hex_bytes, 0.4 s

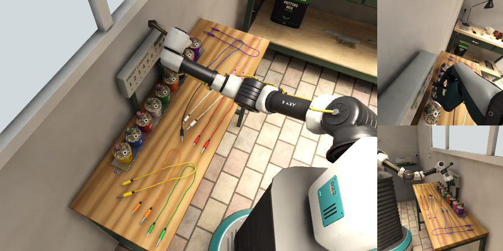R -76 874 873, -34 93 17, 45 0 89, 0, tips 18 36 106, 19 56 108, 6 45 63, -10 43 56, -22 42 51. Base. Camera 1064, -1 86 51, 100 1 0

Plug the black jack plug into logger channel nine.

8047FA806800800800FFF800800800800800800800800800800800800800800800800800800
